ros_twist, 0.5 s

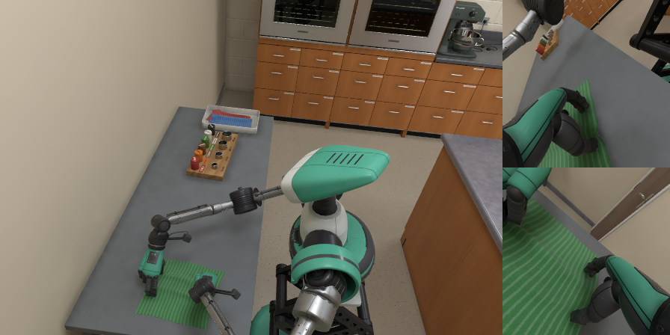R 590 93 15, 5 0 -100, 7 100 1, 76, tips 14 1 125, 24 93 126, 6 91 125, -10 40 66, -22 39 60. L 393 122 15, 5 -1 -100, 0 100 -1, 57, tips 11 -11 124, 22 -85 125, 6 -82 125, -10 -41 65, -21 -39 59. Base. Camera 265 858 1190, 2 -78 -62, -99 -8 7

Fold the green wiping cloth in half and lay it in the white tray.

right_twist: {linear: {x: 0.000, y: 0.000, z: -0.002}, angular: {x: 0.00, y: 0.00, z: 0.00}}
right_gripper: {position: 0.052}
right_thumb: {thumb_x: 0.001, thumb_y: 0.029, thumb_z: -0.001}
right_index: {index_x: 0.000, index_y: -0.020, index_z: 0.000}
right_middle: {middle_x: 0.000, middle_y: -0.024, middle_z: -0.002}
right_ring: {ring_x: 0.000, ring_y: 0.000, ring_z: -0.011}
right_little: {little_x: 0.003, little_y: 0.001, little_z: -0.011}
left_twist: {linear: {x: 0.004, y: -0.002, z: 0.000}, angular: {x: 0.00, y: 0.00, z: 0.00}}
left_gripper: {position: 0.038}
left_thumb: {thumb_x: 0.001, thumb_y: -0.025, thumb_z: -0.002}
left_index: {index_x: 0.000, index_y: 0.013, index_z: -0.001}
left_middle: {middle_x: 0.000, middle_y: 0.012, middle_z: -0.002}
left_ring: {ring_x: 0.000, ring_y: 0.000, ring_z: -0.006}
left_little: {little_x: 0.001, little_y: 0.000, little_z: -0.006}
cmd_vel: {linear: {x: 0.000, y: 0.000}, angular: {z: 0.000}}
